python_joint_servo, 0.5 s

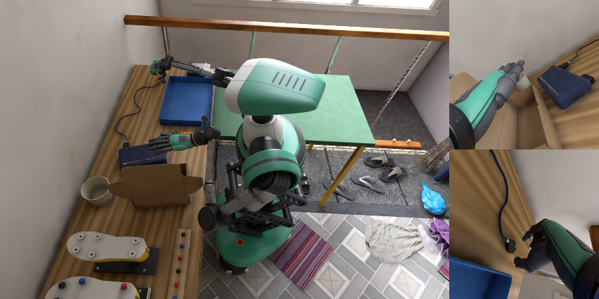R joints 39 61 -13 55 31 -50 -12, 515 -756 48, -16 -55 -82, 97 -25 -1, 26, tips 15 18 124, 15 75 126, 6 44 74, -10 40 66, -22 39 59. L joints 49 10 -67 131 -18 -110 59, 415 -50 167, 44 -1 -90, -90 2 -44, 29, tips 56 -104 74, 27 -143 97, 5 -153 102, -18 -145 97, -40 -122 85. Torso joints 220. Base. Camera 282 667 1094, -9 -61 -79, -99 10 3
right.servo_j([0.681, 1.068, -0.220, 0.959, 0.540, -0.868, -0.217])
right.gripper.move(0.026)
right.move_thumb(0.015, 0.018, 0.124)
right.move_index(0.015, 0.075, 0.126)
right.move_middle(0.006, 0.044, 0.074)
right.move_ring(-0.010, 0.040, 0.066)
right.move_little(-0.022, 0.039, 0.059)
left.servo_j([0.848, 0.177, -1.173, 2.284, -0.317, -1.926, 1.035])
left.gripper.move(0.029)
left.move_thumb(0.056, -0.104, 0.074)
left.move_index(0.027, -0.143, 0.097)
left.move_middle(0.005, -0.153, 0.102)
left.move_ring(-0.018, -0.145, 0.097)
left.move_little(-0.040, -0.122, 0.085)
torso.move(0.220)
base.move(0.000, 0.000, 0.000)

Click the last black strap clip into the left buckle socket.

right.servo_j([0.775, 1.003, -0.233, 0.796, 0.541, -0.814, -0.257])
right.move_little(-0.021, 0.039, 0.059)
left.move_index(0.027, -0.144, 0.097)
left.move_ring(-0.017, -0.144, 0.098)
